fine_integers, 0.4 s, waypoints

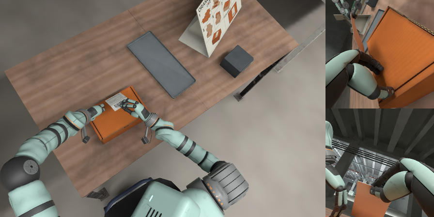R 482 -144 184, 78 54 -32, 44 -10 89, 0, tips 13 31 103, 17 38 104, 4 40 104. L 534 -40 95, 24 0 -97, -17 98 -4, 39, tips 13 -14 104, 17 -65 105, 3 -66 105. Base. Camera 144 21 1179, 23 -28 -93, -55 -83 12
48169,-14383,18366,13964,18264,15695,0,1343,3077,10333,1692,3808,10399,354,3966,10405,53359,-4017,9456,-2578,28924,-341,3915,1302,-1366,10443,1735,-6497,10478,340,-6584,10525,0,0,0

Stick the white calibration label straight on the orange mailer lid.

48176,-14354,17198,14012,18207,15498,0,1551,4763,9639,1603,2510,9704,400,3656,10173,53740,-4344,10813,-2547,28920,-543,3978,1274,-1282,10447,1809,-6411,10493,337,-6573,10525,0,2,1
